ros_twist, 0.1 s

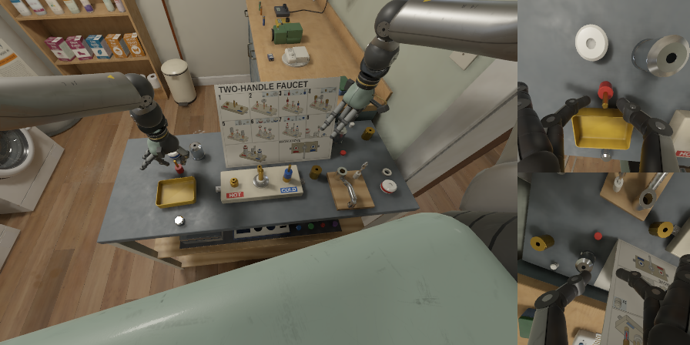R 543 -465 160, -1 0 -100, -34 94 0, 36, tips 0 -28 144, 23 103 129, 0 26 147, -23 100 131. L 611 160 63, 2 3 -100, -17 -98 -4, 39, tips 0 29 145, 23 -103 129, 0 -28 147, -23 -103 129. Base. Head -16 58. Camera 122 -20 670, 51 -14 -85, -27 -96 0

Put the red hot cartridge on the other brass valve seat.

right_twist: {linear: {x: 0.000, y: 0.000, z: 0.000}, angular: {x: 0.00, y: 0.00, z: 0.00}}
right_gripper: {position: 0.037}
right_thumb: {thumb_x: 0.000, thumb_y: 0.000, thumb_z: 0.000}
right_index: {index_x: 0.000, index_y: 0.000, index_z: 0.000}
right_middle: {middle_x: 0.000, middle_y: 0.000, middle_z: 0.000}
right_ring: {ring_x: 0.000, ring_y: 0.000, ring_z: 0.000}
left_twist: {linear: {x: 0.003, y: -0.001, z: -0.091}, angular: {x: 0.00, y: 0.00, z: 0.00}}
left_gripper: {position: 0.038}
left_thumb: {thumb_x: 0.000, thumb_y: 0.000, thumb_z: 0.000}
left_index: {index_x: 0.000, index_y: 0.000, index_z: 0.000}
left_middle: {middle_x: 0.000, middle_y: 0.000, middle_z: 0.000}
left_ring: {ring_x: 0.000, ring_y: 0.000, ring_z: 0.000}
cmd_vel: {linear: {x: 0.000, y: 0.000}, angular: {z: 0.00}}
head: {pan: 0.00, tilt: 0.00}
